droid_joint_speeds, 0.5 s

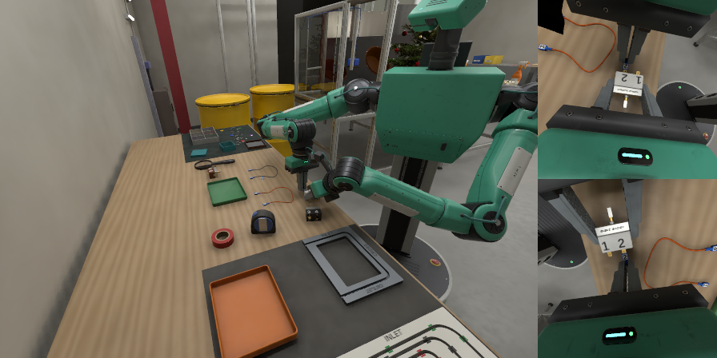R joints 37 65 -38 131 76 -102 -5, 427 -319 27, 3 4 -100, 86 -51 0, 4. L joints 50 -8 -58 83 -105 84 -47, 451 -263 22, -35 -60 -72, -86 51 0, 44. Torso joints 544. Camera 1108 10 479, -72 -50 -48, -55 83 -4

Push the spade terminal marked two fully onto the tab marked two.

[-0.03, -0.02, 0.02, -0.01, -0.01, 0.10, 0.00, 1.00, -0.02, -0.05, 0.00, -0.02, -0.05, 0.00, 0.01, 0.72, 0.003]
